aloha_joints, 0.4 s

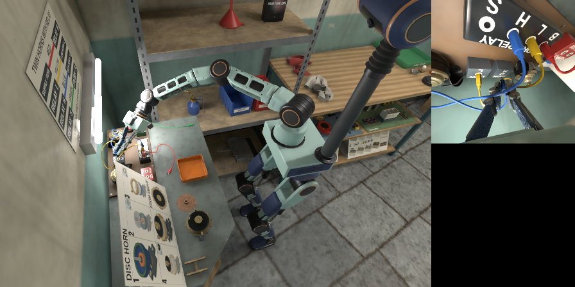R joints 51 83 56 58 1 39 -86, 775 -149 87, 62 55 -56, -66 75 0, 11. Torso joints 390. Base. Camera 532 658 1017, -17 -63 -76, -98 22 4
[0.897, 1.443, 0.974, 1.008, 0.012, 0.679, -1.504, 0.08, 0.390, 0.000, 0.000, 0.000]

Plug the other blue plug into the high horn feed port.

[0.906, 1.465, 0.992, 1.023, 0.015, 0.654, -1.535, 0.00, 0.390, 0.000, 0.000, 0.000]
